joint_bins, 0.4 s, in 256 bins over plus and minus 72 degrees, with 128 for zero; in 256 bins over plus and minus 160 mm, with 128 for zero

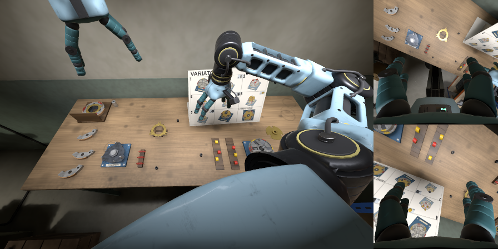R joints 61 75 -51 130 -89 104 143, 363 -280 240, 0 0 -100, 0 100 0, 112, tips 19 -66 131, 19 66 131, -19 66 131, -19 -66 131. L joints 137 2 -115 59 -40 98 -40, 474 -4 454, 0 0 -100, 0 -100 0, 112, tips 19 66 131, 19 -66 131, -19 -66 131, -19 66 131. Torso joints 782. Base. Camera 117 -37 620, 49 -25 -83, -45 -89 0

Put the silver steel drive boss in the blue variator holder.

128 129 128 129 128 127 128 255 128 128 128 128 128 128 128 128 128 128 128 128 128 128 128 128 128 128 128 255 128 128 128 128 128 128 128 128 128 128 128 128 128 198 176 142
